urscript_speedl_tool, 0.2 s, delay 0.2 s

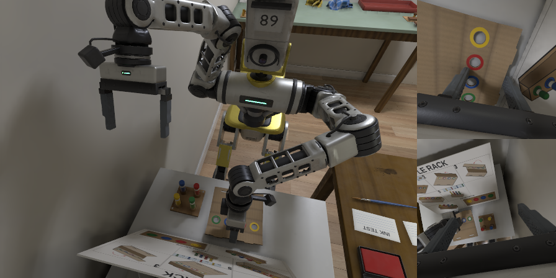R -150 304 325, -8 90 -43, -97 3 24, 110. L 66 668 264, -4 99 -16, -19 -17 -97, 62. Base. Camera 689, -1 72 69, 100 2 0

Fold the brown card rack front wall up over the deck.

speedl(in_tool([0.000, 0.000, 0.000, 0.00, 0.00, 0.00]), a=5) # right
rq_move(0) # right
speedl(in_tool([0.004, -0.008, -0.009, -0.24, 0.01, 0.00]), a=5) # left
rq_move(122) # left
set_base([0.000, 0.000, 0.00])
